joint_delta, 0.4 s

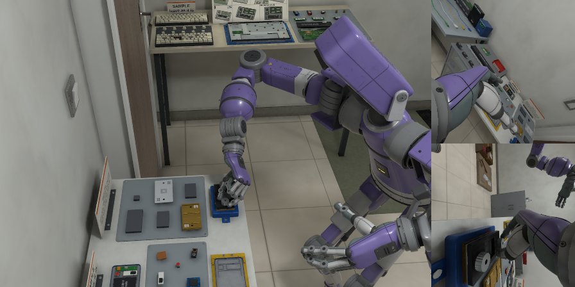R joints 130 76 -109 123 -77 22 100, 506 -173 47, 69 13 -71, -14 99 4, 14, tips 13 26 125, 17 65 124, 7 45 63, -10 43 56. L joints 91 50 -3 104 84 -88 88, 547 233 342, 18 -93 -31, -91 -28 31, 96, tips 15 12 123, 21 -106 124, 4 -106 125, -13 -107 122. Torso joints 313. Base. Camera 1032 613 1029, -41 -66 -63, -85 53 -1

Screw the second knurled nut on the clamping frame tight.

R407455617347850722042505t502498500i498506501m500499510r500497509 B500500500
